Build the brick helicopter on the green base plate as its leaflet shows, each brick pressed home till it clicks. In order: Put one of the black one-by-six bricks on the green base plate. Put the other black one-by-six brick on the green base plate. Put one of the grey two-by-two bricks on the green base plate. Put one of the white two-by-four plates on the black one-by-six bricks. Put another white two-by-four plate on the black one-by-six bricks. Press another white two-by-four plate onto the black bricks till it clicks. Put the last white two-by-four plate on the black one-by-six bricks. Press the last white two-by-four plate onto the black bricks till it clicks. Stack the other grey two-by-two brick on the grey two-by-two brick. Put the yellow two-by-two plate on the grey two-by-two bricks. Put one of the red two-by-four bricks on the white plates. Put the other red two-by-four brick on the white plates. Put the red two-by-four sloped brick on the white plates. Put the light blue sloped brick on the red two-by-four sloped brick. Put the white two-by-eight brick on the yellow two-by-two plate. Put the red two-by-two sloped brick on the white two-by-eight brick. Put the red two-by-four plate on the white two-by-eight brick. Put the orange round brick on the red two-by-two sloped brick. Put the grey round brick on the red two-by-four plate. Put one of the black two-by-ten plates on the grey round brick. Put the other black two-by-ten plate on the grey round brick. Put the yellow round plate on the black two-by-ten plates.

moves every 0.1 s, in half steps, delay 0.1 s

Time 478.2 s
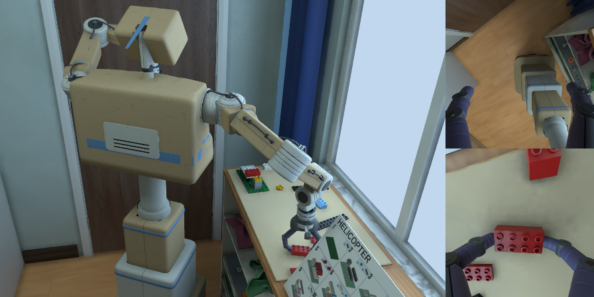C528 R574743522500600500400500509057t500462641i500535639e548637489 L428671667500600500595500470126t500575646i500426647e377591656

R488462544500496500500
R485468584500492500500
R492476612500490500500t500527489e569512556
R501482621500490500500e583514578
R502484623500492500500e592498600
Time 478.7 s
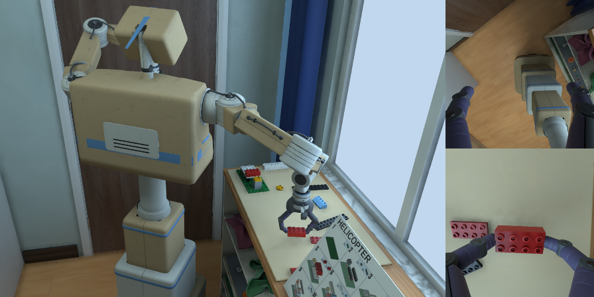C528 R572735540501600500400501503057t500463640i500536639e556635495 L428671667500600500595500470126t500575646i500426647e377591656

R494484622500492500500e595472623
R483484620501492502500e583464636
R470486619501492502500
R460486621501492502500
R455486616501492502500
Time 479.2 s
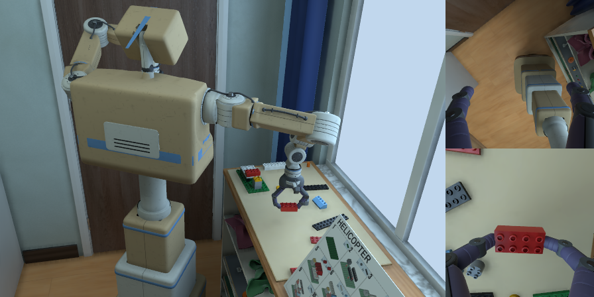C528 R568732573500600500400500495057t500463640i500536639e578630528 L428671667500600500595500470126t500575646i500426647e377591656

R452486613502490499500e512502632
R449486610502490499500
R444486610501492502500
R445484612501490502500
R445484612502490499500
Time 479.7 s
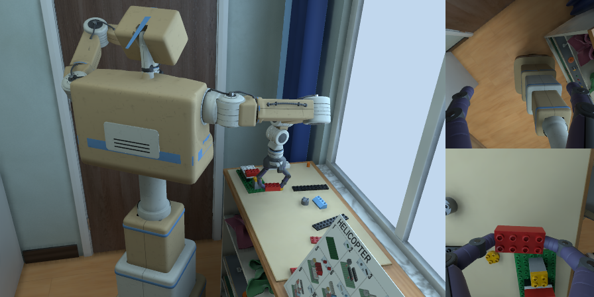C528 R555729604500600500401500487057t500463640i500536639e580630563 L428671667500600500595500470126t500575646i500426647e377591656

R446484609502490499500
R447484611502490499500
R452486609500490500500e439494603
R460488597500492500500e440490584
R468488585502492499500
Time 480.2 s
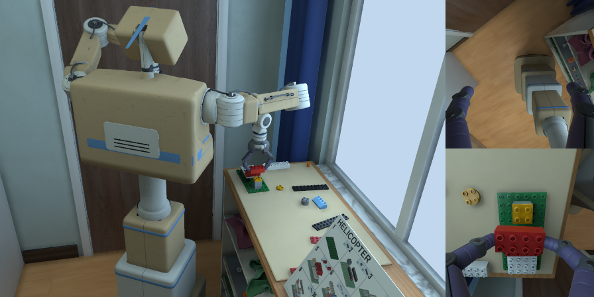C528 R541726636500600499403500478057t500463640i500536639e565628596 L428671668500600500595500470126t500575646i500426647e377591656

R476496567502494499500
R481506549502496499500
R490512528
R498516510502498499500
R500512500
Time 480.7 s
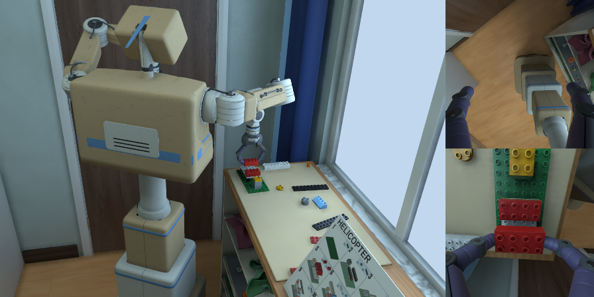C528 R537728647500600500403500474057t500463640i500536639e556630605 L428671668500600500595500470126t500575646i500426647e377591656

R498508496
R499504498
hold
hold
hold
hold
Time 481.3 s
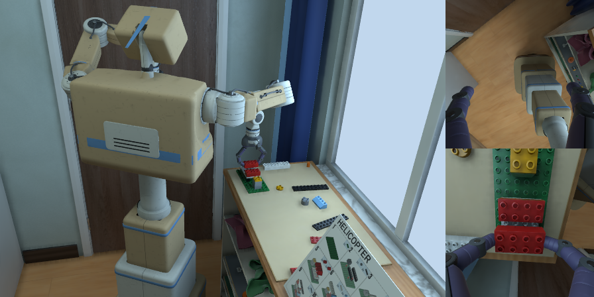C528 R537730647500600500403500474057t500463640i500536639e556631605 L428671667500600500595500470126t500575646i500426647e377591656

R498498496
hold
R498496496
hold
R498496496
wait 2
R498498496497500499500
R498500496497502497500
R498504496
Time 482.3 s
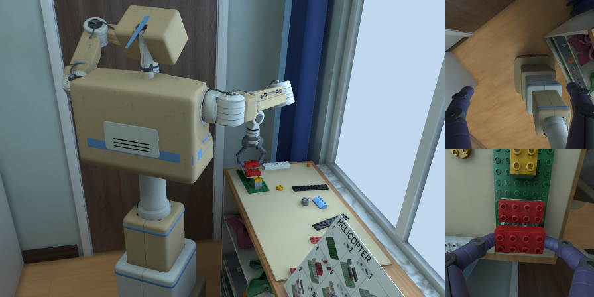C528 R537730647500600499403500474057t500463640i500536639e556631605 L428671667500600500595500470126t500575646i500426647e377591656

R497510497499500498500
R498512496
R500510494
R500508494
R498506496
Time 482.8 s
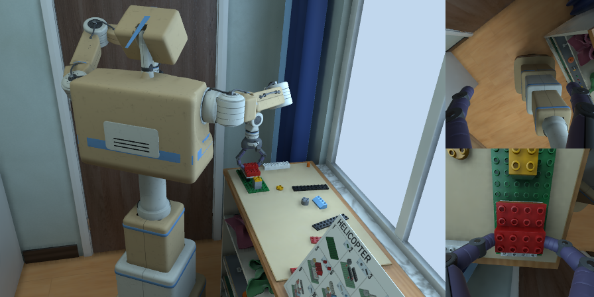C528 R537733647502600498403501474057t500463640i500536639e554633606 L428671667500600500595500470126t500575646i500426647e377591656

R499504498
R498504496
R498502496
R499502498
hold
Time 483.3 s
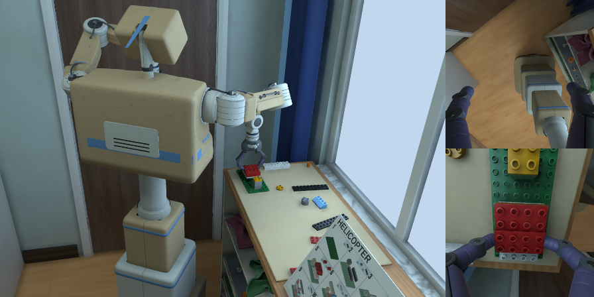C528 R537735646502600498403501474057t500463640i500536639e554635606 L428671667500600500595500470126t500575646i500426647e377591656

hold
hold
R497504497
R497510497
R498514496i500463485
R499516498i500464487
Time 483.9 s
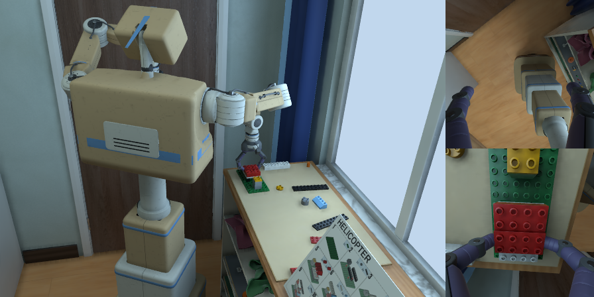C528 R537736646502600498403501474057t500463639i500536638e554635606 L428671667500600500595500470126t500575646i500426647e377591656

R499520498
R498522496i500464486
hold
R498518496
hold
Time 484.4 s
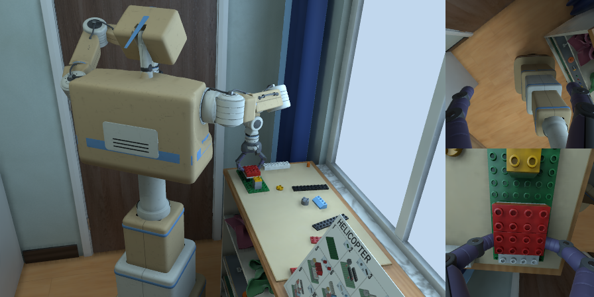C528 R537737646502600499403501474056t500463638i500536636e553636607 L428671667500600500595500470126t500575646i500426647e377591656

hold
R498506496t500520495i500472492
R498496496t500507499i500489499
R499496498t500500501i500501502
R499496498t500498504i500503505
Rt500496507i500504508
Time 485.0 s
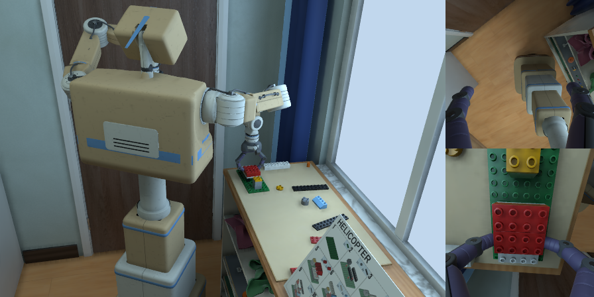C528 R537737647502600498403501474059t500461639i500537637e553636606 L428671668500600500595500470126t500575646i500426647e377591656

Rt500492507i500508509
R498494496t500494504
R498490496i500504502
R499474498i500501500
R500458496500504500500
